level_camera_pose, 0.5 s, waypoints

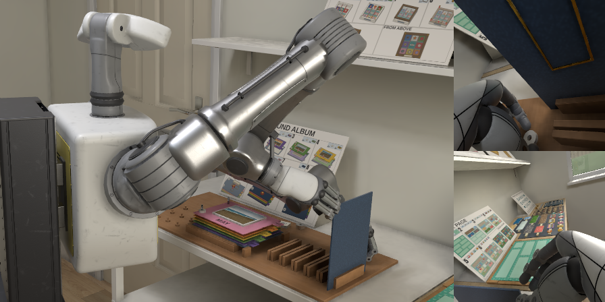R 243 464 1304, 58 64 50, 67 -4 -74, 13, tips 16 36 134, 25 65 135, 6 65 135, -12 66 131. L 357 684 1477, 1 100 0, -99 1 17, 11, tips 17 -31 122, 18 -70 123, 7 -47 80, -11 -43 71. Base. Camera 697, 1 26 97, 100 -3 0
R561616576558564550567496426013t500500500i500500500m500500500r500500500 L589671619501600500401501517011t500500500i500500500m500500500r500500500 B500500500

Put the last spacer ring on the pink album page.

Rm500499500r500499500 L589671619501600500401501517003t501495500i500504500
